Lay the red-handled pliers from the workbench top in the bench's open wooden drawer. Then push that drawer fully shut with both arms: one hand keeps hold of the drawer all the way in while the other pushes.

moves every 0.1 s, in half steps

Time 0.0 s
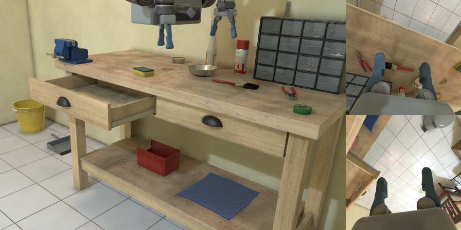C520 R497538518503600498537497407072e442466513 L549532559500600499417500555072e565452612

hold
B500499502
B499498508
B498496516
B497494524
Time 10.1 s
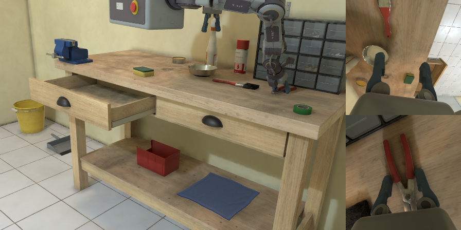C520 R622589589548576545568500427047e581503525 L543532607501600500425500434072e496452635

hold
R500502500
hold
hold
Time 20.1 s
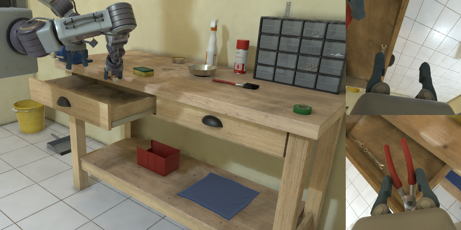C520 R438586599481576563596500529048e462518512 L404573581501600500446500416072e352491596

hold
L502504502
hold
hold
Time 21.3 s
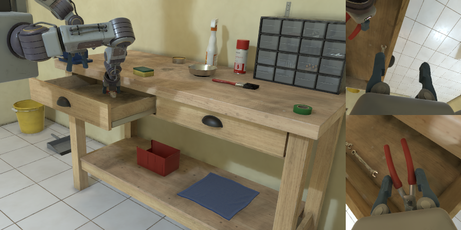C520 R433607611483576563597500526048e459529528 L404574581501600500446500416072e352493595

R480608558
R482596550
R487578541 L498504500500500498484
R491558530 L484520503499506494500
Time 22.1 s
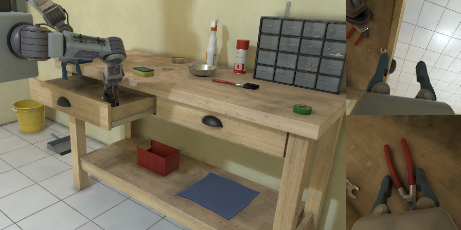C520 R429628623484576564597500524048e449547542 L397585584514599497437507422056e346496605

R499510504500500500518 L442578514491526461500
L446570514493524459500
L449564513494522456500
L453560512496520456500
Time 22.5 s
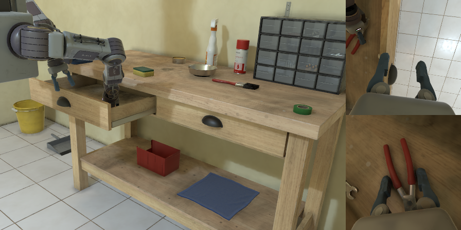C520 R429629623484576564597500524056e448548543 L388597586536593489430519432056e336504618

L456556514500518455500
L460552515505516457500
R500496498 L462546517509512458500
R502478489 L466542516512508461500
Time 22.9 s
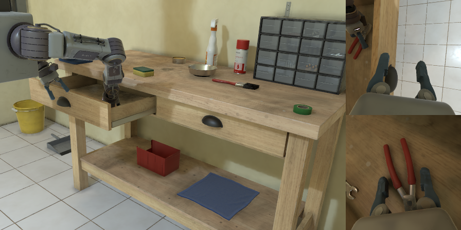C520 R429629623484576564597500524066e449548543 L382605588557581487431538438056e322519630

R504452475498500498460 L468536516514504465500
R501424457497498496460 L472532515519500468500
R496402442494496491460 L476530514521496472500
R482392430493492485500 L478526516524494475500
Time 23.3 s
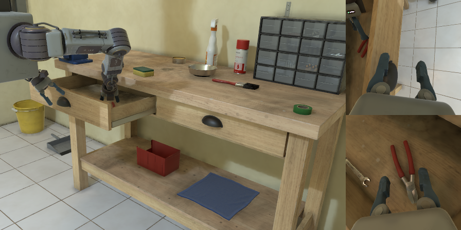C520 R429616616486577562597497525056e454539538 L377610590571570494440556443056e306536633

R468392422491490481460 L480524516524492477500
R449402418488486476461 L480522516527490479500
R436416412487484470500 L482520515529488479500
R423438406486480464500 L483518517533484480500
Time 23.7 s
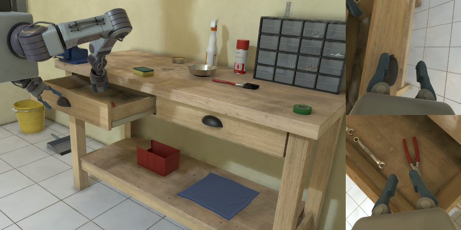C520 R421600602493582557593485533020e455522532 L374614593578562508450570449056e296551630

R414460403489478461500 L483518517535482480500
R413490399491478459500 L483516517537478481500e488616443
R416518401495478460500 L483516517539476481500e486616429
R431556408501480459500 L485514517540474483500e482610420
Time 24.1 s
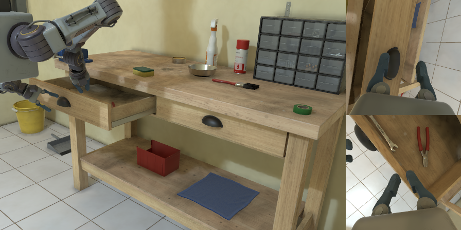C520 R406599586505584553583467544012e445511540 L371617596582550529463584460056e293569622

R448586422505482459500 L485512517540472483500e481600412
R472610444509486460500e356606627 L486510515540472485500e473590403
R488618468512488461500e369644600 L488508514540472485500e468578396
R498610488510490466500e404646564 L490506512538474487500e468564396
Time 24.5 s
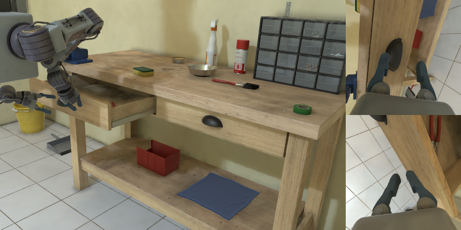C520 R402617577519579558570448548012e424524560 L368619598579535551475593474056e288584608

R504590499507492472500e440628531 L492504510532476488500e474548407
R505558503505496481500e471586509 L495502507523484492500e485530436
R504530501502498489500
hold
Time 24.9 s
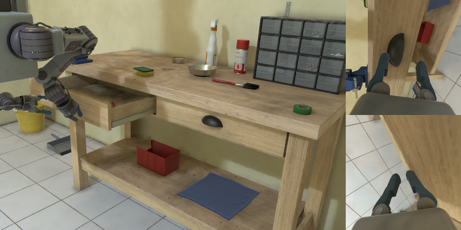C520 R403626577526575560563440549012e417541564 L367620599575525561480597484056e285590596

L502498502502498498500
hold
hold
hold
hold
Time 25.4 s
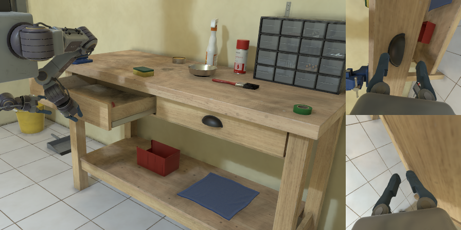C520 R403626577526575561563439549012e417541564 L367620600575525562481597484056e285590595

R508500511 L517498513e502500502
R516500522e541488489 L531498527e505500503
R524500530e556486482 L539496540e505500503
R526500530e555486480 L540498542e503500504
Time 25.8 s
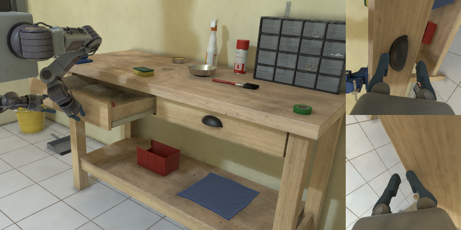C520 R406626581526575560563439549012e421540562 L372620604575524562481597485056e286591595

R519498525e540486485 L531498537e505500505
R511498518 L523500528
L515498518
L508498511
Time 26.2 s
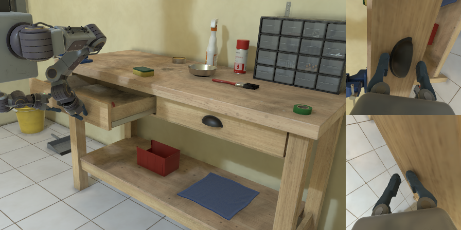C520 R407626583526575560563439549011e427538560 L376620608575525562481597484056e287591597

R505500507
L503498506500500500460
L503500504500500500460
L503500504500500500460
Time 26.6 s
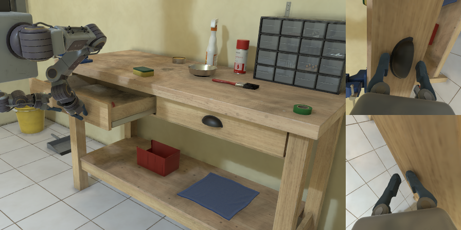C520 R407626583526575560563439549011e427538560 L376619608575525562481597484052e287590597

L503500504500500500460
hold
hold
hold
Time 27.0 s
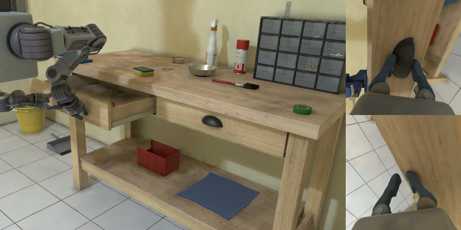C520 R407626583526575561563439549011e427538560 L376619608575525562481597484030e287590597

hold
hold
hold
R511500514502500500500 L508502509
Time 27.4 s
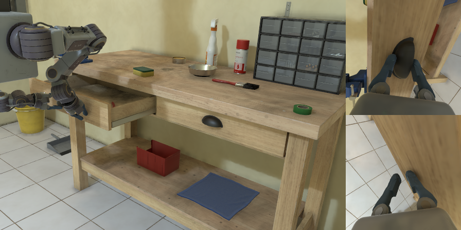C520 R407626583526575561563439549011e427538560 L376619608575525562481597484030e287590597

R518500523504500499500 L515502518
R532500541506500497500 L529502536
R550500564508502497500 L547502559
R568498588511502494500 L565502582
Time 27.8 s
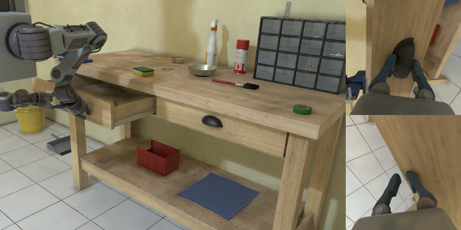C520 R410627587526573563562437547011e428536559 L380619613575525561482597483029e289590599

R581496604515502493500e505464495 L576502598e541490539
R591494612517500493500e498470498 L584502607e548488542
R596492617519500493500e494482501 L587502613e554488541
R598490621519500493500 L589502616e560486540
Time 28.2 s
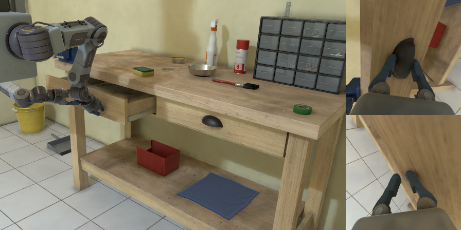C520 R423627604529567569560431542011e429532559 L393619629575524561483597482029e296588606

R600490621519500493500 L590502618e565486535
R600490621519500493500 L589502616e572486530
R598490617519500491500 L587502613e577486525
R588490606517500491500 L579502604e576486519
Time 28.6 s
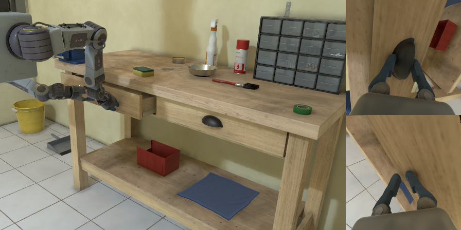C520 R438627622531559575557426535010e428535560 L407619647575524561483597482029e308586611

R577490594517500491500 L569502592
R564492578513500494500 L558502575
R554492566511502494500 L548502563
R546492555510502496500 L540502554
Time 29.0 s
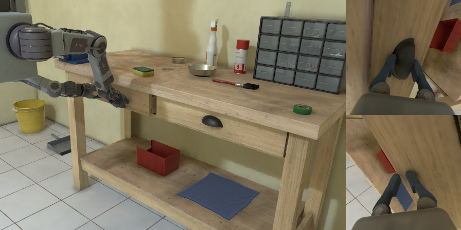C520 R447627633533553578555422530010e428543559 L416619658576524561484597483029e319584613

R541492548508502497500 L534502545
R533492539506500497500 L527502538
R528492532 L522502531
R523492524 L516502524
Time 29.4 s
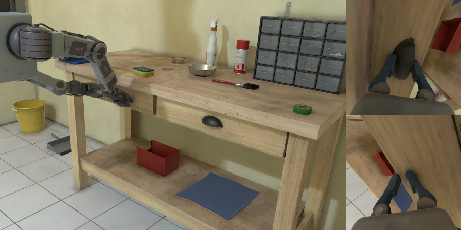C520 R450627638533551579554421529010e427548559 L419619663576524561484597483029e325582613

R518492521 L514502520
hold
hold
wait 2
R507492507 L503502508505500505527
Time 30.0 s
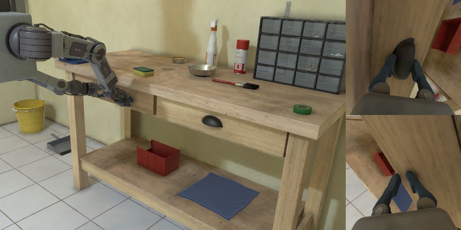C520 R451627639533551579554421528010e427549559 L420619664575524561483597483029e326582613

R504492501 L501502504
R502492500 L500502502
R502496500 L500498500
R492498489 L492496491
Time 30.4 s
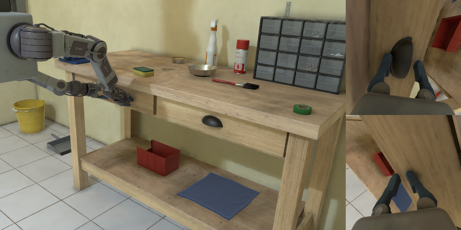C520 R451626638534551580554420528012e427548559 L419620663575524562481597484050e325582613

R482498477500500500538 L484496478
R466500457 L468500459e453512496
R455498443496500503500 L456502445e442516494
R448494436492500503500 L450502436
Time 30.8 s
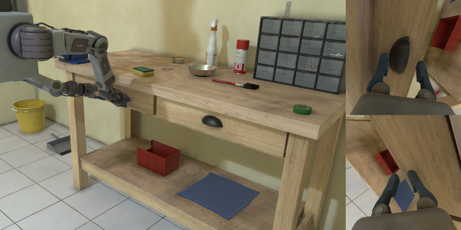C520 R447625633534551579554421528021e428543559 L415619658575524562481597485056e319584613

R448488434490500504500e501446504 L450500436
R448484436489500504500e498446502 L450500436
R451484438487500506500 L453502439
R458484448487500506500 L458500448
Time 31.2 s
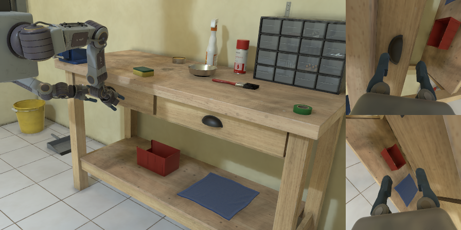C520 R438623622532556576556424533050e429533559 L407619647575525562481597485056e309585612

R469488461489500506500 L469500461
R482492477492500503500 L482500477
hold
hold
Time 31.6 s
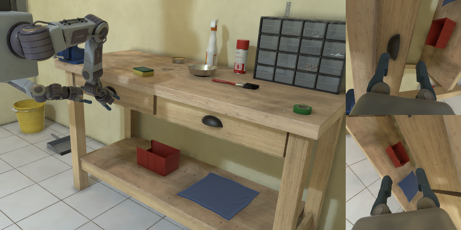C520 R434621617531560574557427536050e429529559 L403619642575524562481597485056e306586611

hold
hold
hold
hold
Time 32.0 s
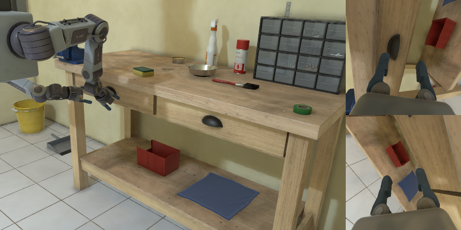C520 R434621617531561573558427536050e429529559 L403619642575524562481597485056e306586611

hold
hold
hold
hold
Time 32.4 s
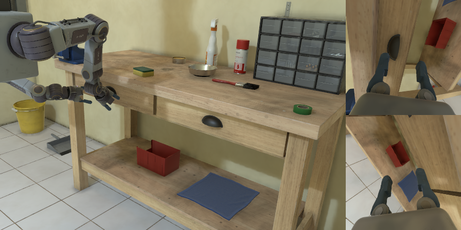C520 R434621617531561573558427536050e429529559 L403619642575524562481597485056e306586611

done
